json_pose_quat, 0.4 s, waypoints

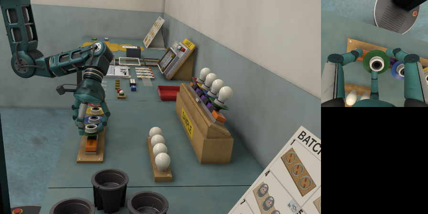R 350 -115 881, -9 -5 -99, 8 100 -6, 66, tips 0 -40 153, 35 20 153, -37 22 153. Base. Camera 612 -1066 1318, -2 94 -34, 100 5 7
{"arm": {"position": [0.350, -0.115, 0.881], "rotation": [0.045, -0.040, -0.998, 0.026], "gripper": 0.066, "thumb": [0.000, -0.040, 0.153], "index": [0.035, 0.020, 0.153], "middle": [-0.037, 0.022, 0.153]}, "base": [0.000, 0.000, 0.000]}

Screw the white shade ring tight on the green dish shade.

{"arm": {"position": [0.324, -0.140, 0.881], "rotation": [0.046, -0.041, -0.998, 0.027], "gripper": 0.064, "index": [0.035, 0.020, 0.152], "middle": [-0.033, 0.019, 0.153]}}
